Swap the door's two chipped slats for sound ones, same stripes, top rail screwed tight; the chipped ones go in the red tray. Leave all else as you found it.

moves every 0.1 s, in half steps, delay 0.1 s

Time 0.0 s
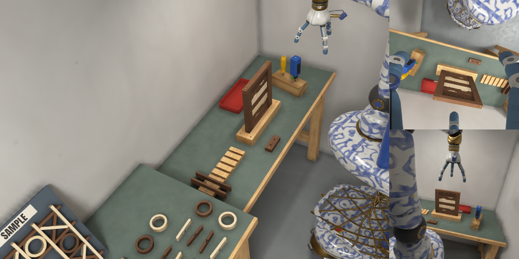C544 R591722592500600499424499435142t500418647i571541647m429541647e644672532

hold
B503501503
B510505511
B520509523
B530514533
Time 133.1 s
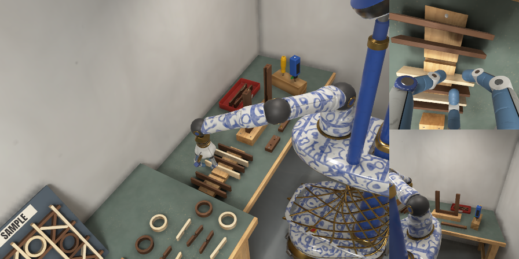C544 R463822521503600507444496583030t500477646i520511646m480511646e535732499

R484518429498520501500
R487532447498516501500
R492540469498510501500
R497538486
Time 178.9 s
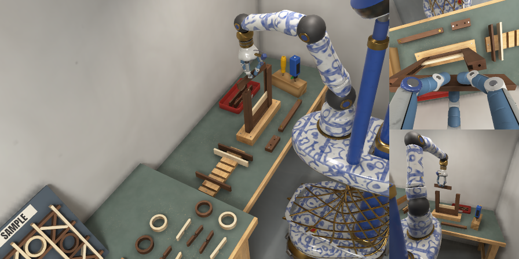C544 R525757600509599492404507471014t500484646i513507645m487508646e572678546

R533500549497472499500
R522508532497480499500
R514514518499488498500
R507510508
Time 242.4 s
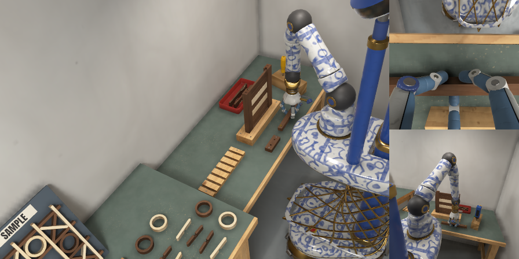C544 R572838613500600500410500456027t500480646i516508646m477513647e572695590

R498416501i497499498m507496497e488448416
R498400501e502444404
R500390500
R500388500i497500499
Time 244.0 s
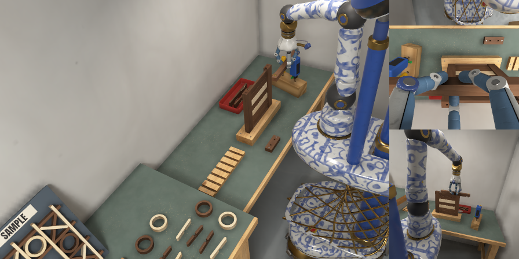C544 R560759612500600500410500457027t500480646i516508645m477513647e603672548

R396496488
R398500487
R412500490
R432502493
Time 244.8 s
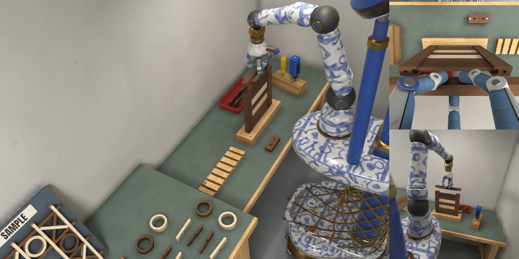C544 R531761608500600500410500457027t500480646i516508645m477513647e584675551

hold
hold
R502512499503500497500
R503524497505502491500
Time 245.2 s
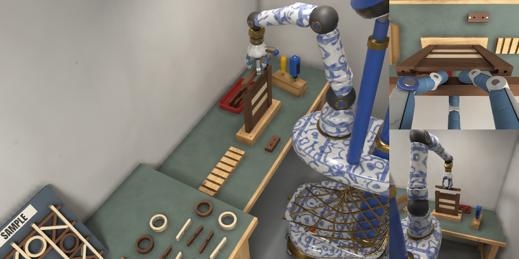C544 R531761608500600500410500457027t500480646i516508645m477513647e584675551

R500526496507502491500i496502499
R501522497505500491500
R501518497502500495500
R500514500i497500499
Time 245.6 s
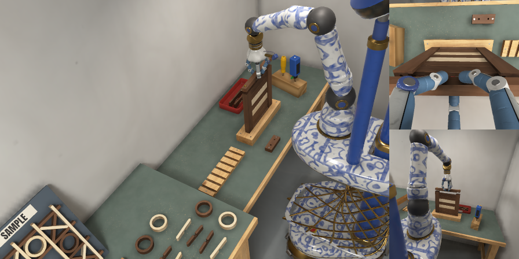C544 R532766607506600504410507458027t500480646i516508645m477513647e581676551

R496506501502504499500
R495500504500506500500
R494500502
R497500499
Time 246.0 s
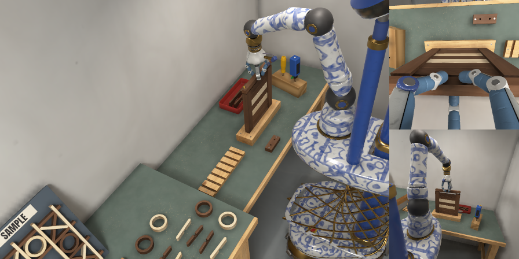C544 R531768608507600504409508460027t500480646i516508645m477513647e579676551

R500500496
R501500493
R503502497497500503500
R503502501493498505500
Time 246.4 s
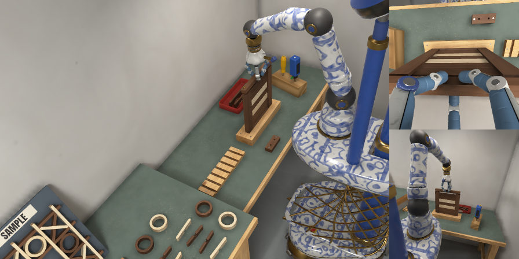C544 R531768607507600503409508460026t500480646i516507645m477513647e580676551

R498502505493494505500
R494502507495490504500e487504501
R497502503500494504500
R500502500503498507500
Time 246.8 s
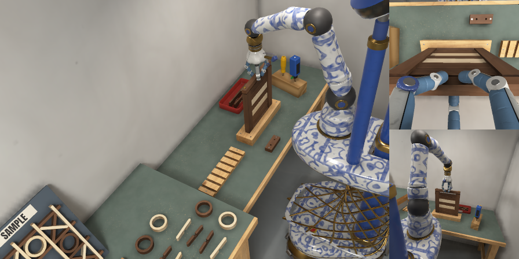C544 R530769608503600500410503456026t500481646i516508645m477513647e579676551

R506502498506502510500
R507502495506504510500
R505500496505502507500
hold
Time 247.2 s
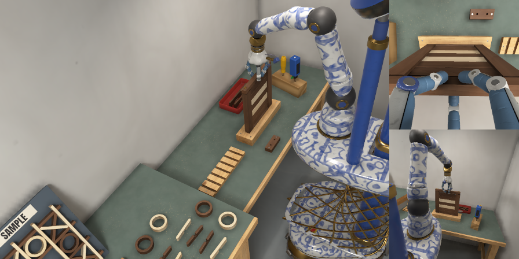C544 R531769607497600503410499457026t500481646i516507645m477513647e584675550

hold
hold
R502502499501502502500
R502504499503502503500
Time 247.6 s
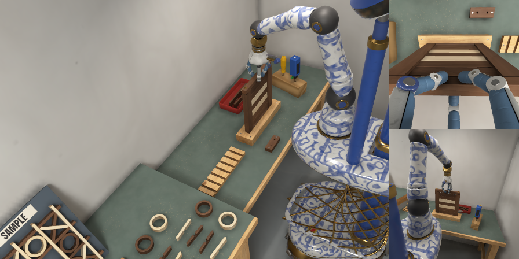C544 R531769607496600504410498457026t500481646i516507645m477513647e584675550

R502504499503500503500
R500502500t500501500i498500500m505497499
R500502500i499500500m502499500
Rt500499500i501500500m499500500
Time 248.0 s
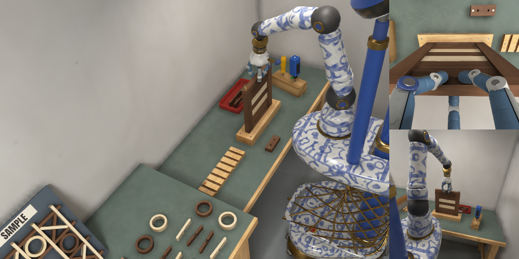C544 R531770607495600506410498457026t500481646i516507645m477513647e585674549

Rt500498500i501501500m499501500
Rt500497500i502502500m498501500
Rt500497500i503502500
Rt500493500i507505500m496503499
Rt500492500i508506501
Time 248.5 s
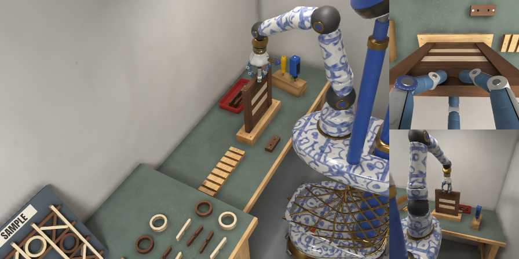C544 R531770607495600506410498457032t500477646i518509645m474514648e585674549

Ri507506501m498501499
Rt500496501i505504501m501500500
hold
hold
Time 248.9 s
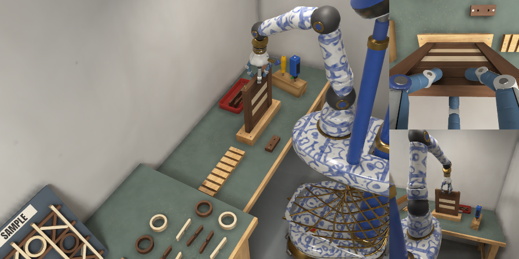C544 R531770607495600506410498457045t500469646i526515646m473516647e585674549

R500480500
R500458500
R500444500
R501442504500504500500t500499500i501501501m499500500
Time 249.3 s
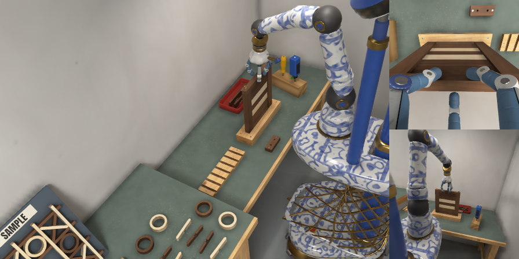C544 R531765607495600506410497457045t500469647i526515646m473516647e588674549

R506454510498514501500
R513470521498526501500t500497500i502502500m498501500
R517486532498540501500t500498500
R522494539500550500500t500498500i502501500m498501500
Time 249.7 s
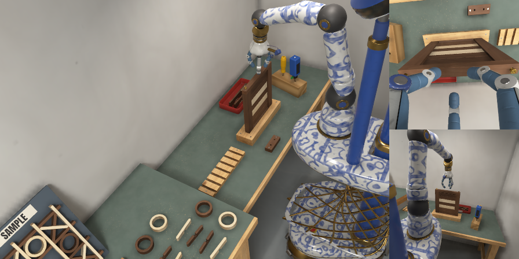C544 R533756610495600506405497470048t500467647i528516647m472516647e590674549

R525496542499554498500t500498500i502501500m498501500
R525494542499554498500t500498500i502501500m498501500
R524496544498556501500t500497500i503501500m497502500
R526496543500556500500i502501500m498501500
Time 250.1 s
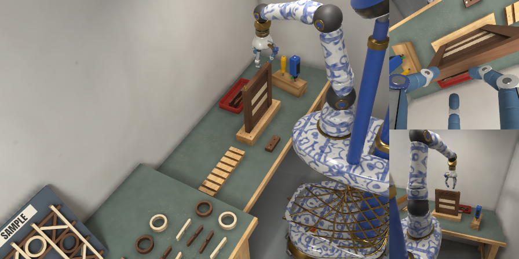C544 R538755619498600506400497508053t500465647i530517647m470517647e586675551

R526496543500556500500t500497500i503502500m497502500
R525496542500556500500i502501500
R528498543500556500500t500497500i503502500m497502500
R527502541498554501500i502501500
